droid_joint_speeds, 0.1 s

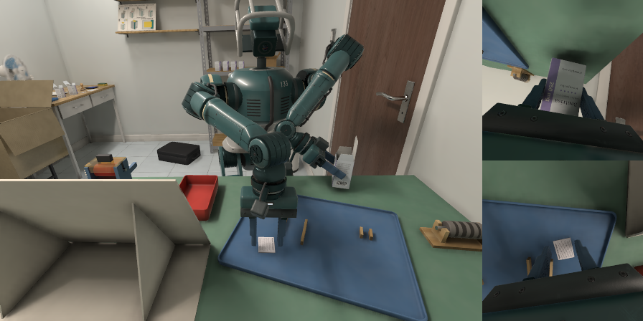R joints 103 12 -124 41 -60 78 39, 645 -189 34, 5 -2 -100, -29 -96 1, 46. L joints 124 -8 -133 102 -88 93 -27, 455 115 62, 44 72 -54, -86 52 0, 59. Torso joints 251. Base. Camera 1024 -330 424, -87 21 -44, 24 97 -3

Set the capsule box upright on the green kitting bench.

[-0.06, -0.04, 0.00, -0.09, 0.00, -0.02, -0.03, 0.58, -0.13, 0.07, 0.06, 0.00, -0.12, 0.10, 0.04, 0.49, -0.012, 0.000, 0.000, 0.00]
